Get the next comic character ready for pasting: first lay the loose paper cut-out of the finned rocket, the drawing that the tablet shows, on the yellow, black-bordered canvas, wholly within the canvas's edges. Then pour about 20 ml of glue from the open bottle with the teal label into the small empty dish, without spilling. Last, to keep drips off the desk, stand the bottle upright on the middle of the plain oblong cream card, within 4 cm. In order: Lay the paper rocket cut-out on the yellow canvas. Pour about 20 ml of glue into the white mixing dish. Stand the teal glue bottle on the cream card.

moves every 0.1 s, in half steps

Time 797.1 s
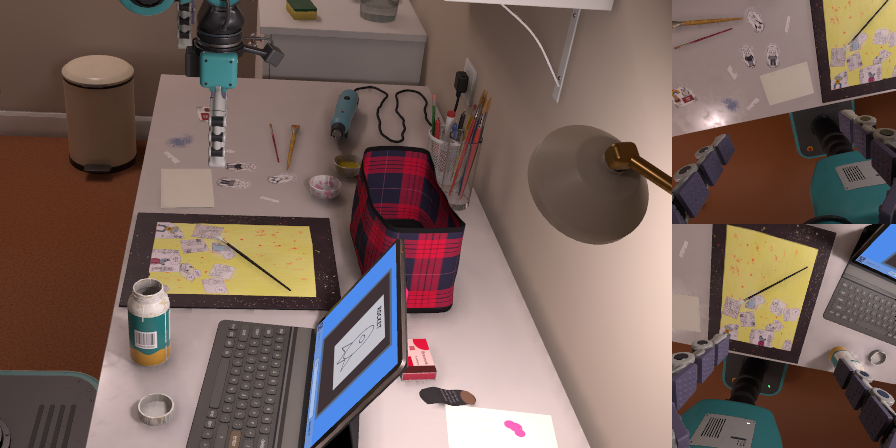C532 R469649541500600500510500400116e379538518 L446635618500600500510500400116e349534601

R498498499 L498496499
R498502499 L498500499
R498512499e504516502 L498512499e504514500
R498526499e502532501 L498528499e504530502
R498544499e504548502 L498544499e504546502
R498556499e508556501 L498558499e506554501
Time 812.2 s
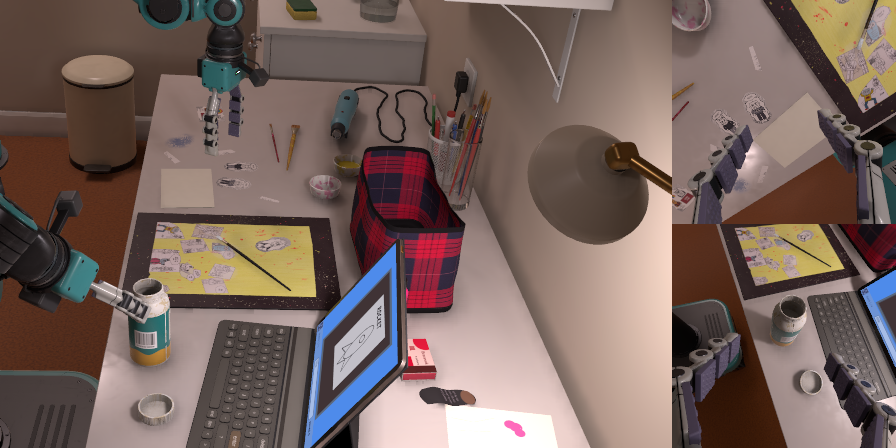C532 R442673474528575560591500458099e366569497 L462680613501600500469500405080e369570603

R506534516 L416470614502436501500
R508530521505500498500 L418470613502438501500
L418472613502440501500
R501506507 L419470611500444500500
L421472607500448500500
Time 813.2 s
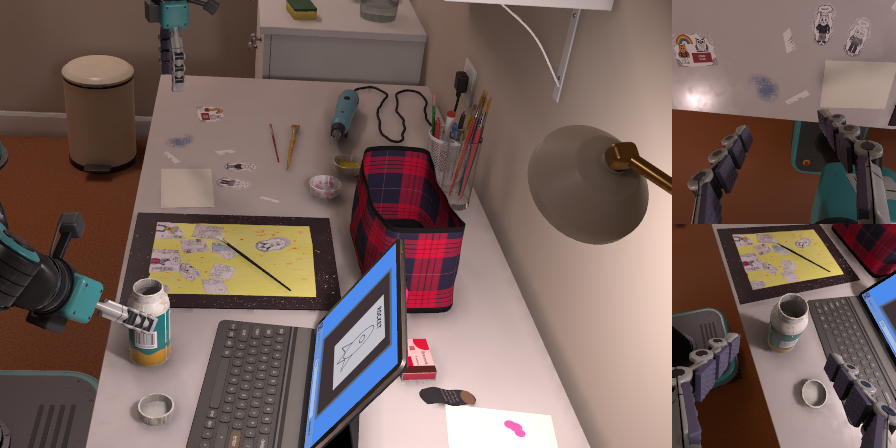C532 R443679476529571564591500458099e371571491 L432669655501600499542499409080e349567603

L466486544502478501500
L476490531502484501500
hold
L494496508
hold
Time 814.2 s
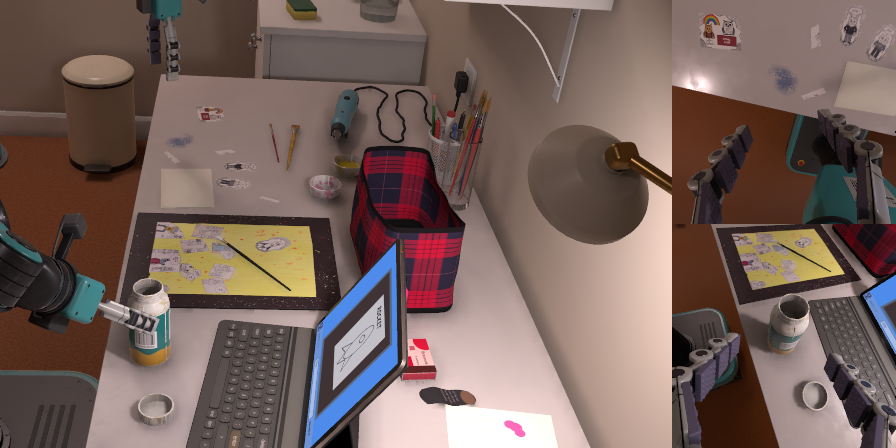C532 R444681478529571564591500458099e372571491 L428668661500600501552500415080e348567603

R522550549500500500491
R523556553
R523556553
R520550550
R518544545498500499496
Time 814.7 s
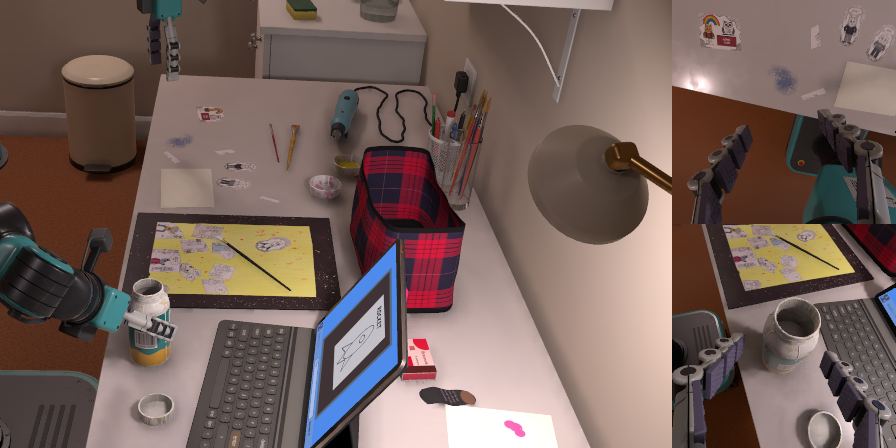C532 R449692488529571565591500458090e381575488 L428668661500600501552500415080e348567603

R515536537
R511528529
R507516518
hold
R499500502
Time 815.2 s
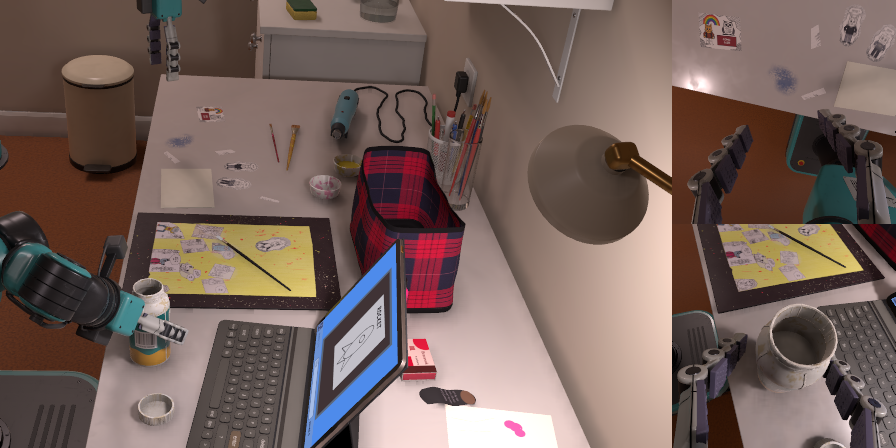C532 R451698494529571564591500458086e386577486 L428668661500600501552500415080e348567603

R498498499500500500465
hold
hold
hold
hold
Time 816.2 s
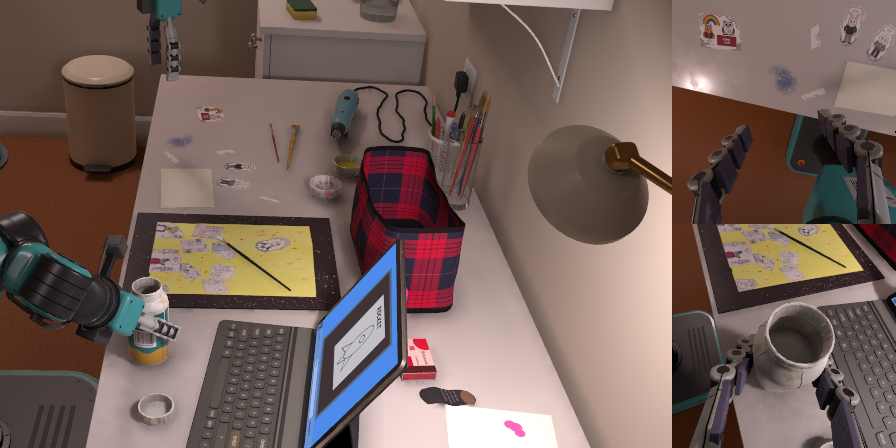C532 R451698494529571564591500458056e386577487 L428668661500600501552500415080e348567603

R497458501
R498450499
R498448499
R498460499
hold
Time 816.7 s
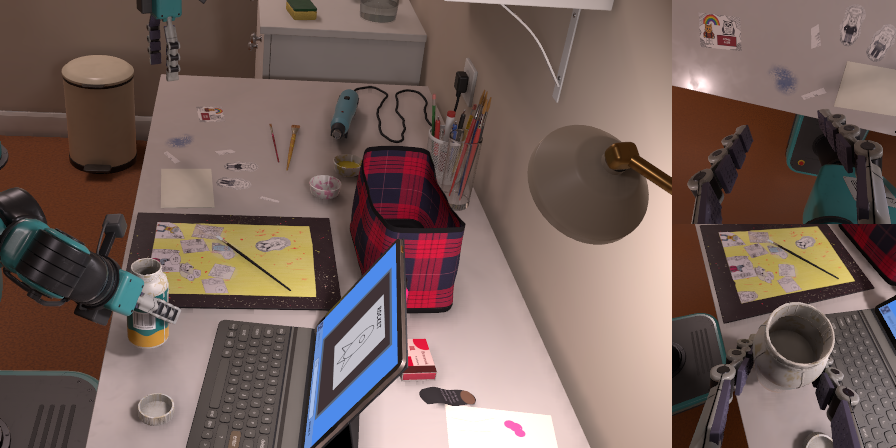C532 R451689494529571564591500459056e379573492 L428668661500600501552500415080e348567603

hold
hold
hold
R509494519
R519494541
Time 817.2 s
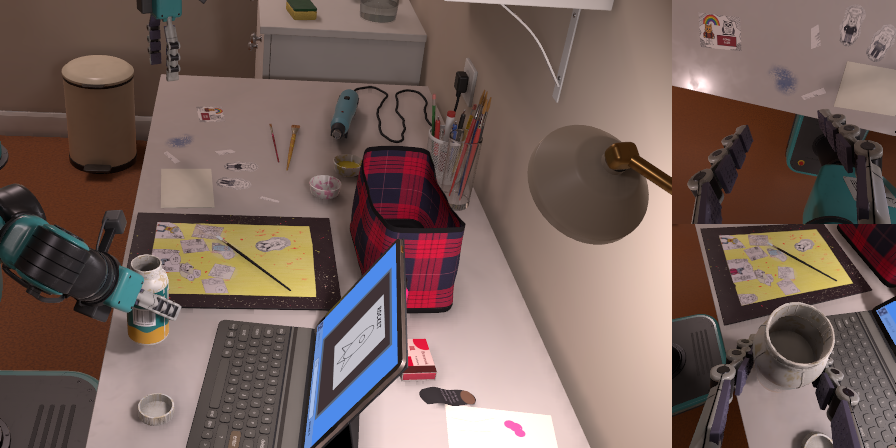C532 R452688494529571564591500458056e378573493 L428668661500600501552500415080e348567603

R534494567500502500500
R542494584500504500500
R553494599501506498500
R559492611503506499500
R562492618503506499500
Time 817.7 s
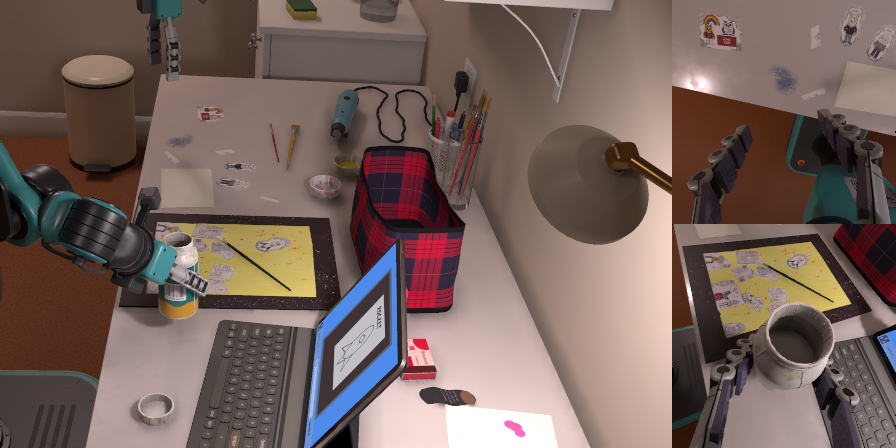C532 R461688512531571563590500456056e380572499 L428668661500600501552500415080e348567603

R565492622501506498500
R565492622496506498500
R566492620491508496500
R566492620486508496500
R566492620485508495500
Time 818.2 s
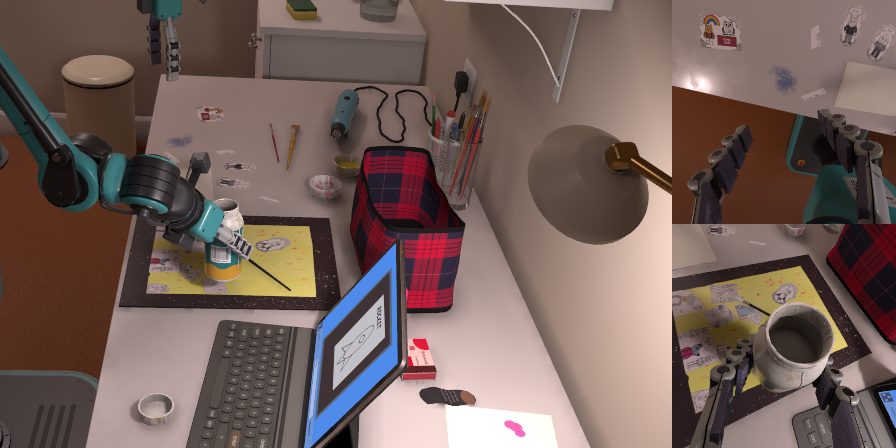C532 R475688537534574559588498452056e383572508 L428668661500600501552500415080e348567603

R565492622485508495500
R565492622485506495500
R565492622483506495500
R566492620482506497500
R566492620480508496500
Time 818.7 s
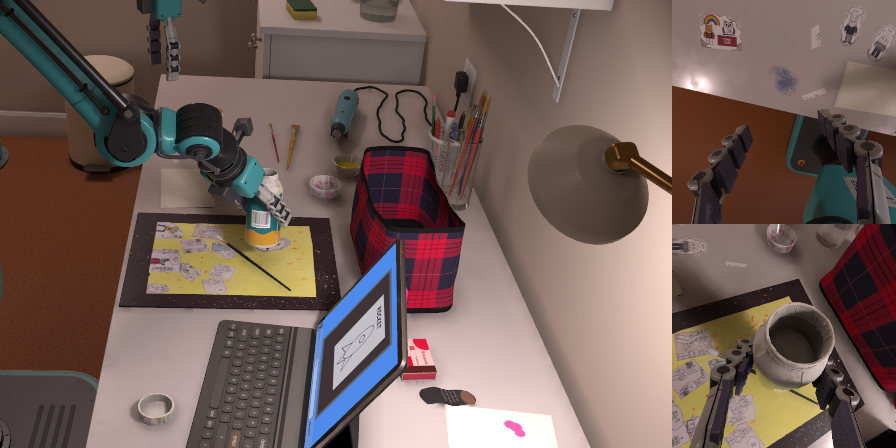C532 R488687559537579548586490450056e387574518 L428668661500600501552500415080e348567603

R566492620480508496500
R568492621475506493500
R568492621470504494500
R566492620466502494500
R565494617464502493500
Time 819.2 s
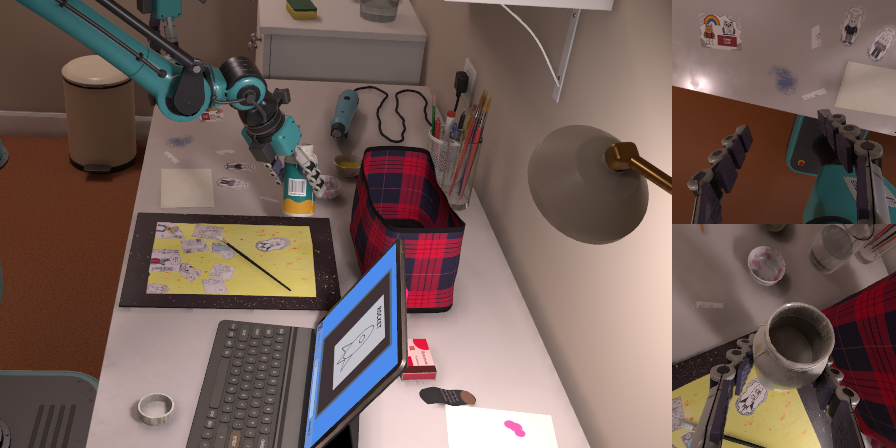C532 R502687584541586532583479449056e395580531 L428668661500600501552500415080e348567603

R562496609461502494500
R556500596459502493500
R543508571459502493500
R529516548461500494500
R518520523464500493500
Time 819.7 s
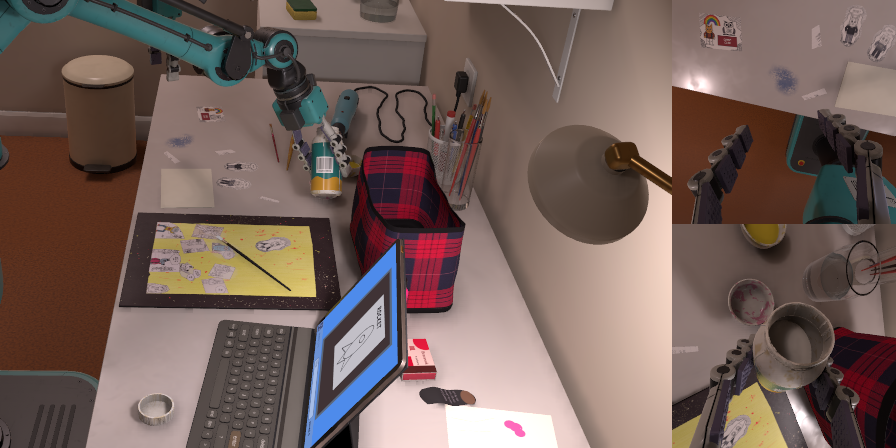C532 R514689605545589503582461458056e405594547 L428668661500600501552500415080e348567603

R509522508467500495500
R505520498474500495500
R501518494479500498500
R499510493487500499500
hold
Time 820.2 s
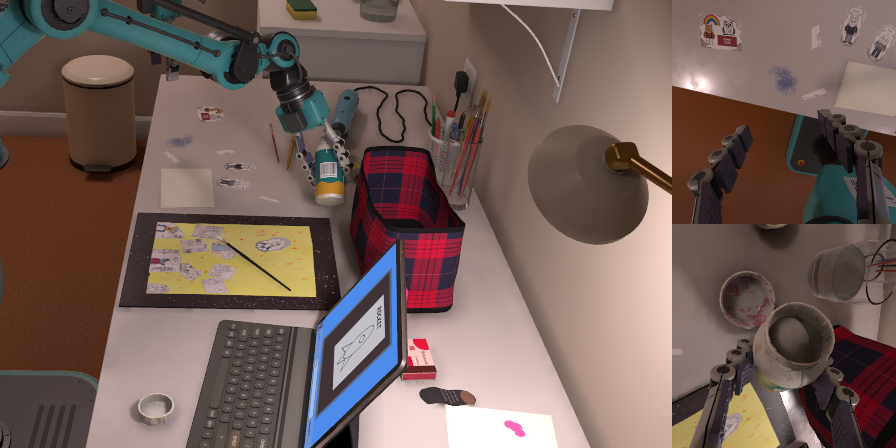C532 R516694606547587487580451466056e408601554 L428668661500600500552500415080e347567603

hold
hold
hold
hold
R499494497
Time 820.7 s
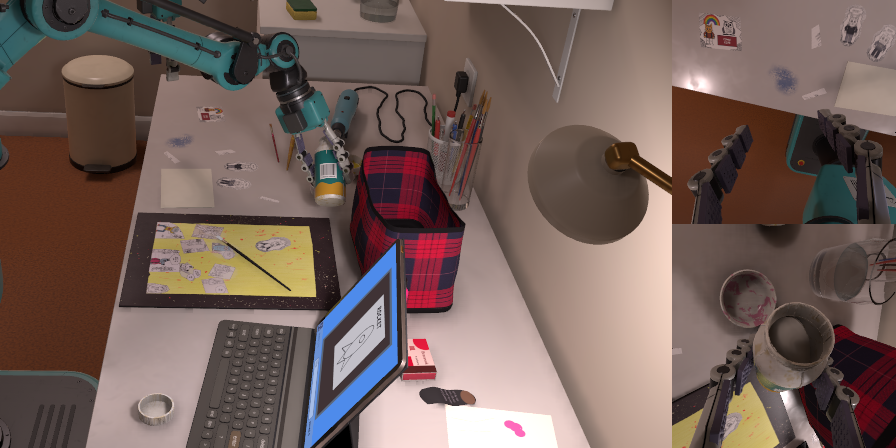C532 R516694606547587486580451466056e408601554 L428668661500600500552500415080e348567603

hold
R499494497498500499500
R499496497
hold
hold
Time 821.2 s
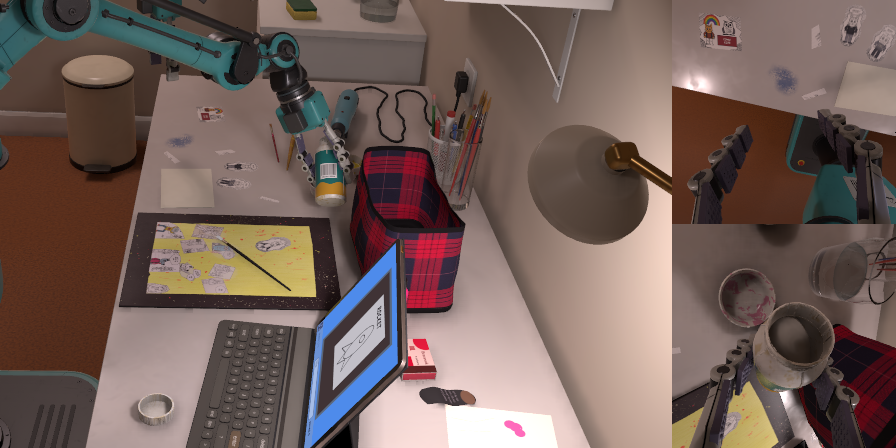C532 R516694606547587485580451467056e408601554 L428668661500600500552500415080e348567603

R499500493487500499500
R498504490473502497500
R498510488462502497500
R498514490457502494500
R498516490457500494500
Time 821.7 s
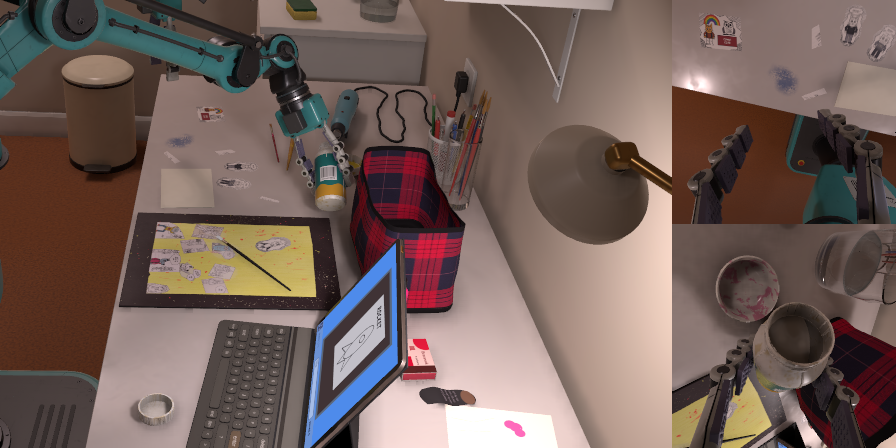C532 R516695605548583472580445474056e409607559 L428668661500600500552500415080e348567603

R499512493457500494500
R499502493456500496500
R498492495459500495500
R497488497470500498500
hold
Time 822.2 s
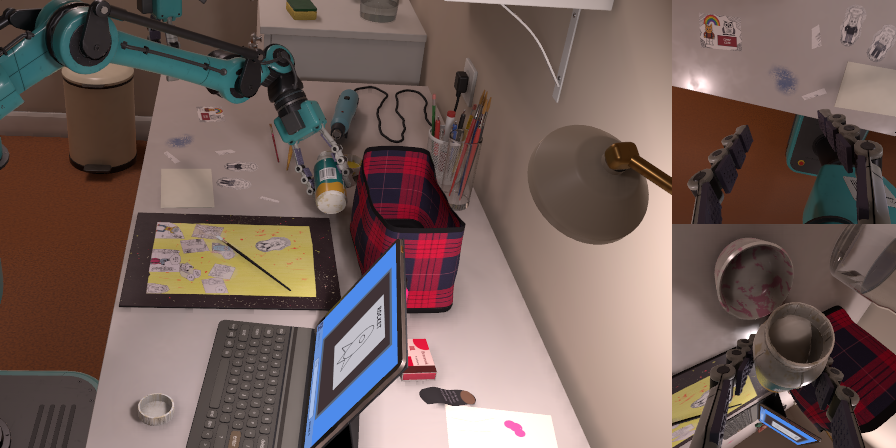C532 R516697603551568447578437493056e411620567 L428668661500600500552500415080e348567603

hold
hold
hold
hold
hold
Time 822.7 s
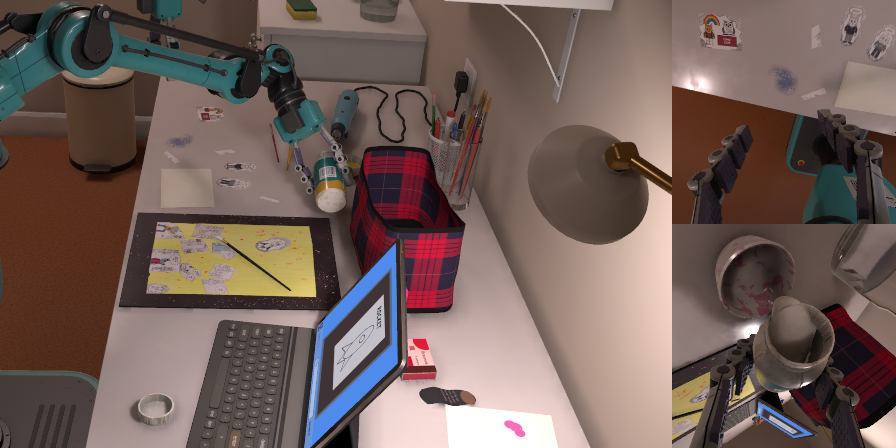C532 R516697603551567446578437495056e411621568 L428668661500600500552500415080e347567603

hold
hold
hold
hold
hold
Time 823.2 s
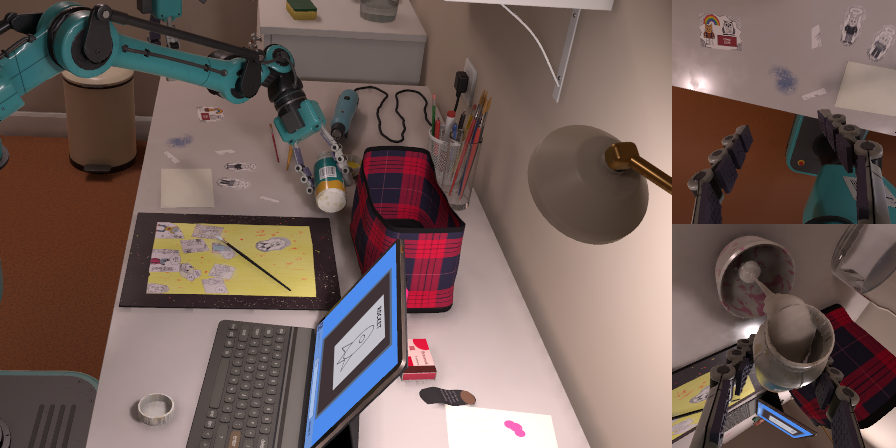C532 R516697603551567446578437495056e411621568 L428668661500600500552500415080e347567603

hold
hold
hold
hold
hold
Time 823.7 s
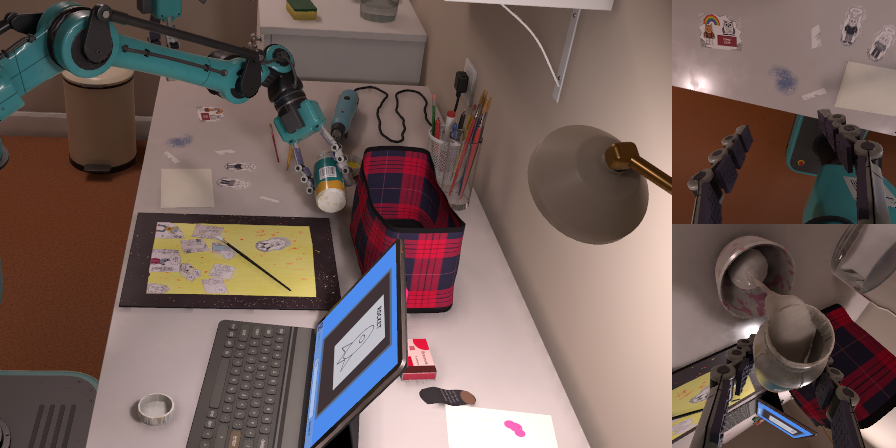C532 R516697603551567446578437495056e411621568 L428668661500600500552500415080e347567603

hold
hold
hold
hold
hold
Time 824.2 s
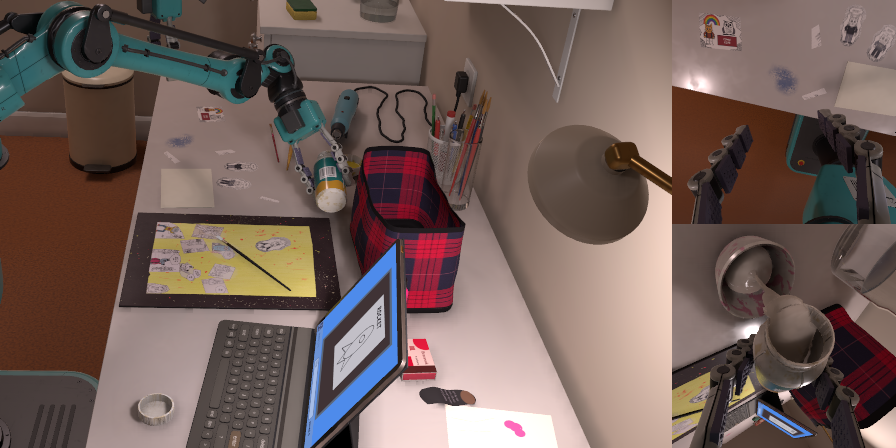C532 R516697603551567446578437495056e411621568 L428668661500600500552500415080e347567603

hold
hold
hold
hold
hold
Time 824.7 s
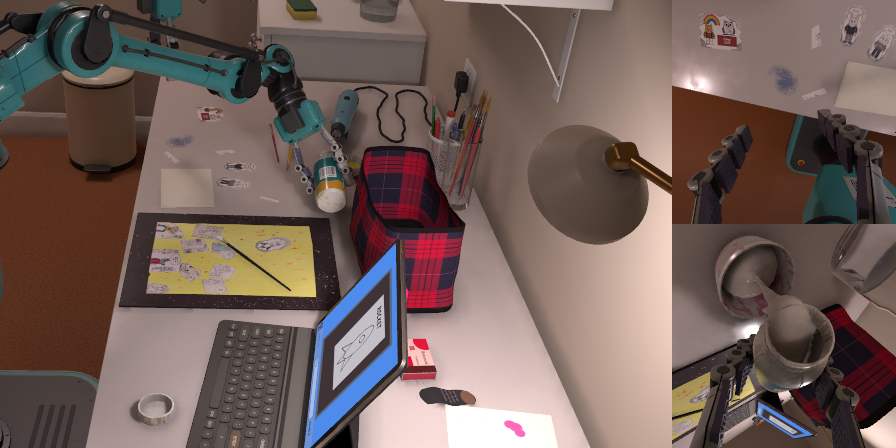C532 R516697603551567446578437495056e411621568 L428668661500600500552500415080e347567603

hold
hold
hold
hold
hold
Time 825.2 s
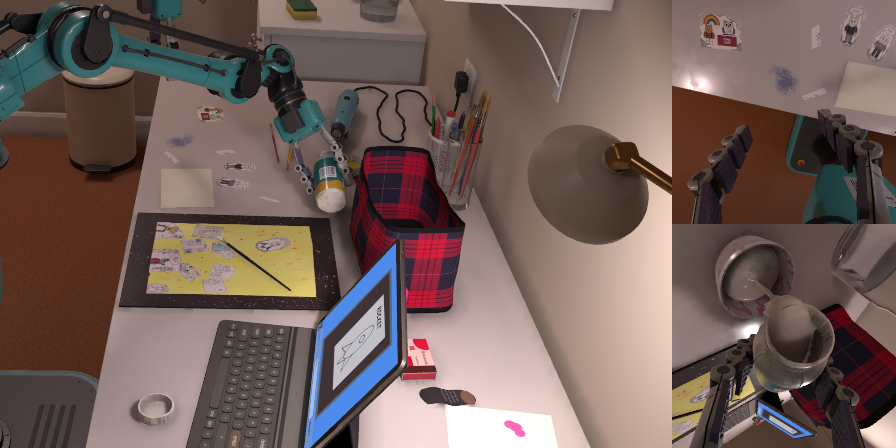C532 R516697603551567446578437495056e411621568 L428668661500600500552500415080e347567603

hold
hold
hold
hold
hold
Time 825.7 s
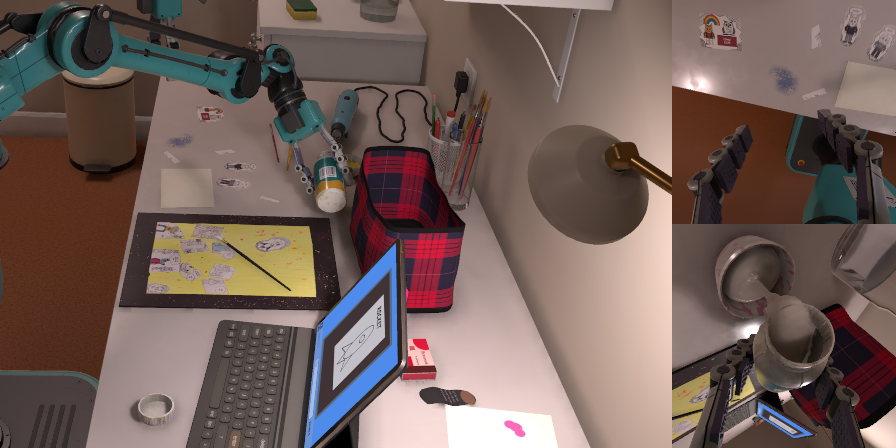C532 R516697603551567446578437495056e411621568 L428668661500600500552500415080e347567603

hold
hold
hold
hold
hold
